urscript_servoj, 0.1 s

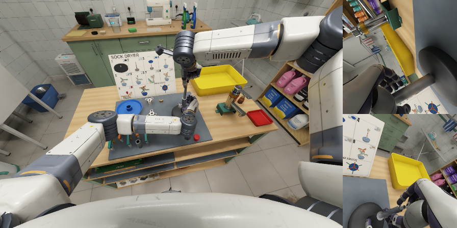R joints 113 24 -109 99 73 -85 102, 594 -93 255, 0 -1 -100, 89 -45 0, 10, tips 15 29 125, 15 65 126, 7 43 74, -10 40 66, -21 39 59. L joints 63 6 -95 95 -13 -78 9, 589 -94 120, 86 41 -28, -41 91 7, 40, tips 15 -19 124, 21 -75 126, 4 -75 125, -13 -75 122, -28 -76 110. Torso joints 711. Camera 126 -3 597, 63 -2 -78, -4 -100 0
servoj([1.9742, 0.4152, -1.9085, 1.7217, 1.2740, -1.4748, 1.7775]) # right
rq_move(228) # right
set_thumb([0.015, 0.029, 0.125]) # right
set_index([0.015, 0.065, 0.126]) # right
set_middle([0.007, 0.043, 0.074]) # right
set_ring([-0.010, 0.040, 0.066]) # right
set_little([-0.021, 0.039, 0.059]) # right
servoj([1.0937, 0.1002, -1.6593, 1.6522, -0.2282, -1.3530, 0.1542]) # left
rq_move(148) # left
set_thumb([0.015, -0.019, 0.124]) # left
set_index([0.021, -0.075, 0.126]) # left
set_middle([0.004, -0.075, 0.125]) # left
set_ring([-0.013, -0.075, 0.122]) # left
set_little([-0.028, -0.076, 0.110]) # left
set_torso([0.711])

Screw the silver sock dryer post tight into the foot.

servoj([1.9586, 0.5646, -1.8829, 1.8046, 1.2358, -1.1983, 1.3390]) # right
set_index([0.015, 0.065, 0.125]) # right
servoj([1.0953, 0.1004, -1.6581, 1.6536, -0.2265, -1.3544, 0.1527]) # left
rq_move(147) # left
set_thumb([0.015, -0.020, 0.124]) # left
set_index([0.021, -0.075, 0.125]) # left
set_little([-0.028, -0.077, 0.110]) # left
set_torso([0.710])
